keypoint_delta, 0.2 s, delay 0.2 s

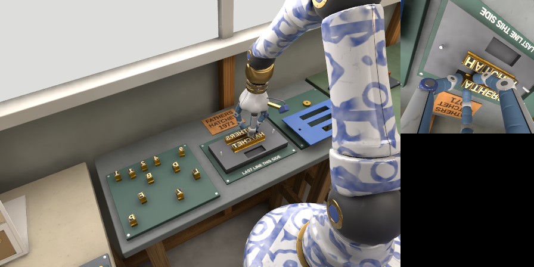R 116 632 664, -7 100 -5, -90 -8 -44, 23, tips 0 -18 146, 17 10 146, -18 10 146. Base. Camera 665, -4 69 72, 100 6 0

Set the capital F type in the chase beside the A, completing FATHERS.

R488481491504500503496499499t500498500i503501500m501500500 B500500500
